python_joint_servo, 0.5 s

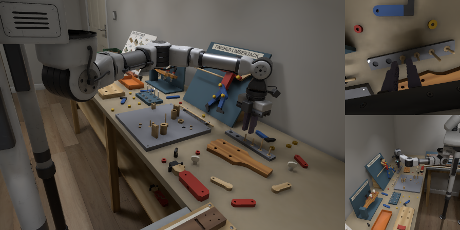R joints -37 92 91 88 88 89 122, 802 -70 61, 1 0 -100, 12 -99 0, 16. Torso joints 635. Base. Camera 222 -591 440, 41 81 -43, 90 -43 5
arm.servo_j([-0.646, 1.609, 1.587, 1.544, 1.538, 1.553, 2.122])
arm.gripper.move(0.016)
torso.move(0.635)
base.move(0.000, 0.000, 0.000)

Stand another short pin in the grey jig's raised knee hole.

arm.servo_j([-0.651, 1.587, 1.605, 1.545, 1.554, 1.531, 2.126])
